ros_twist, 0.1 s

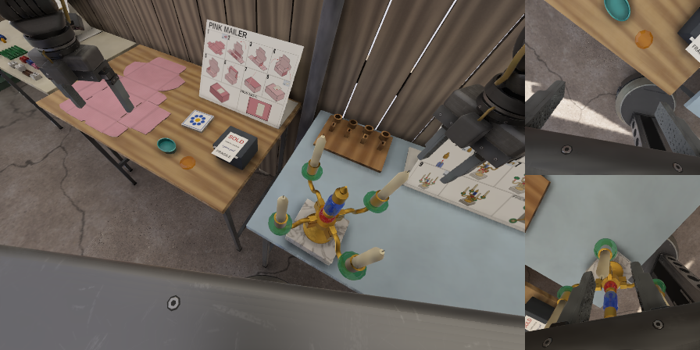R 375 -272 330, 0 0 -100, -89 -47 0, 44. L 474 422 314, 0 0 -100, 0 -100 0, 110. Base. Camera 120 9 633, 54 7 -84, 12 -99 0

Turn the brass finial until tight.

right_twist: {linear: {x: -0.016, y: 0.075, z: 0.005}, angular: {x: -0.02, y: 0.02, z: 1.98}}
right_gripper: {position: 0.040}
left_twist: {linear: {x: 0.000, y: 0.000, z: 0.000}, angular: {x: 0.00, y: 0.00, z: 0.00}}
left_gripper: {position: 0.110}
cmd_vel: {linear: {x: 0.000, y: 0.000}, angular: {z: 0.00}}
